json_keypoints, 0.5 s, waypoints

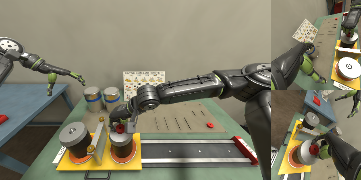R 351 70 250, 0 2 -100, 33 94 2, 11, tips -4 29 124, 33 65 125, 7 45 70, -10 42 62, -21 41 55. L 480 333 370, -19 -15 -97, -64 77 1, 96, tips 15 24 116, 21 -118 116, 4 -119 118, -13 -119 114, -28 -116 94. Base. Head 0 34. Camera 112 2 622, 82 0 -57, 0 -100 0
{"right": {"points": [351.1, 68.4, 369.7, 345.6, 56.0, 249.5, 355.9, 84.9, 249.9], "thumb": [-3.7, 29.1, 124.2], "index": [32.7, 64.6, 124.9], "middle": [6.5, 44.8, 69.7], "ring": [-10.0, 41.6, 61.6], "little": [-21.2, 40.8, 55.4]}, "left": {"points": [502.8, 350.7, 486.2, 443.0, 377.4, 370.1, 517.3, 288.3, 369.4], "thumb": [14.8, 24.2, 116.0], "index": [21.3, -118.2, 116.4], "middle": [3.7, -118.8, 117.7], "ring": [-12.7, -118.9, 114.4], "little": [-28.2, -115.7, 93.6]}, "base": [0.0, 0.0, 0.000], "head": [0.001, 0.600]}

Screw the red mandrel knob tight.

{"right": {"points": [350.9, 68.4, 369.8, 346.5, 58.8, 249.7, 354.7, 82.1, 250.0], "thumb": [16.0, 37.6, 121.4], "index": [20.3, 54.9, 121.2], "middle": [6.5, 44.8, 68.9], "ring": [-10.1, 41.6, 60.8], "little": [-21.2, 40.8, 55.0]}, "left": {"points": [502.7, 350.9, 486.3, 442.9, 377.5, 370.2, 517.1, 288.4, 369.4], "thumb": [14.4, 23.6, 116.1], "middle": [4.1, -119.6, 117.1], "little": [-28.1, -115.8, 93.7]}, "base": [0.0, 0.2, 0.000], "head": [0.003, 0.600]}
